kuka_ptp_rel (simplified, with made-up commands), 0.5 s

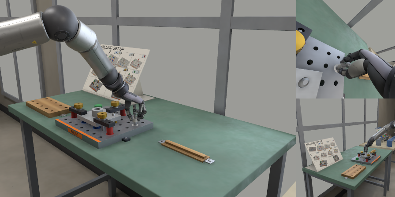R joints 140 64 0 90 65 42 -84, 465 -514 54, 0 -1 -100, 51 -86 0, 13, tips 13 26 104, 20 51 105, 5 52 105, -8 36 47. Torso joints 757. Base. Camera -479 -826 421, 93 25 -28, 27 -96 0

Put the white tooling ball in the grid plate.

PTP_REL {A1 -3.29, A2 -0.15, A3 1.27, A4 -0.76, A5 -1.42, A6 -1.20, A7 2.07}
GRIP(0.0)
